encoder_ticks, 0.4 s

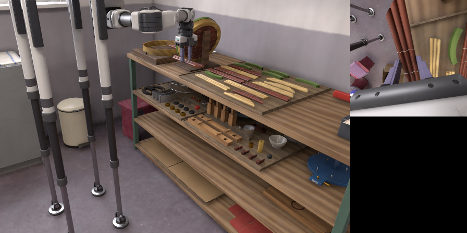R joints 95 94 -90 129 -87 87 -56, 563 -188 948, 1 0 -100, 100 0 1, 38. Torso joints 676. Base. Camera -392 -1409 1365, 53 73 -44, 81 -58 2
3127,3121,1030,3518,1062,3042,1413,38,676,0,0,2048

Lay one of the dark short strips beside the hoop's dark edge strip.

3009,3135,1048,3672,1082,3033,1686,29,679,0,0,2048
